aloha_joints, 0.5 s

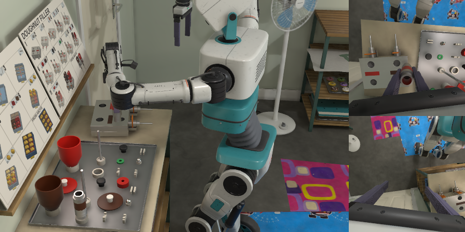R joints -13 130 25 109 -51 84 -150, 382 -336 297, 0 0 -100, 0 100 0, 128. L joints 87 32 -80 91 88 -99 88, 492 147 149, -1 0 -100, -49 87 1, 38. Torso joints 353. Base. Camera -351 1618 1128, 31 -79 -52, -93 -37 1
[1.515, 0.560, -1.397, 1.591, 1.531, -1.724, 1.535, 0.29, -0.229, 2.273, 0.428, 1.898, -0.888, 1.466, -2.615, 1.00, 0.353, 0.000, 0.000, 0.000]

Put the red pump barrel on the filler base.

[1.553, 0.139, -1.435, 1.137, 1.499, -1.688, 1.434, 0.22, -0.222, 2.274, 0.434, 1.890, -0.881, 1.479, -2.618, 1.00, 0.349, 0.000, 0.000, 0.000]
